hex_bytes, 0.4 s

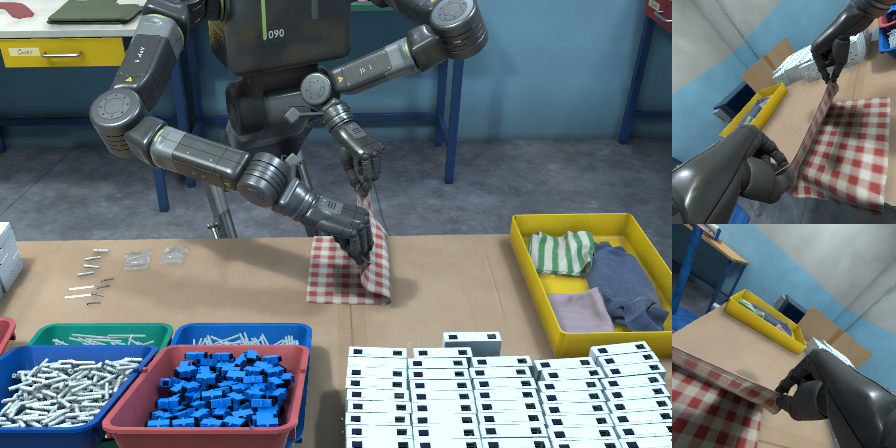R 37 714 1024, 32 95 -2, 93 -32 -17, 0, tips 12 43 124, 19 53 126, 6 45 63, -10 43 56, -22 42 51. L 46 715 1259, 10 97 -20, -70 21 68, 0, tips 15 -40 123, 16 -54 124, 7 -45 63, -10 -43 56, -22 -42 51. Base. Camera 808, -1 53 85, 100 1 0

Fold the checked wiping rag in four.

7C963587C5E480A7F1FFF8008008008008008008008008008008008008008008008D89428DC9378298E2FFF800800800800800800800800800800800800800800800800800800
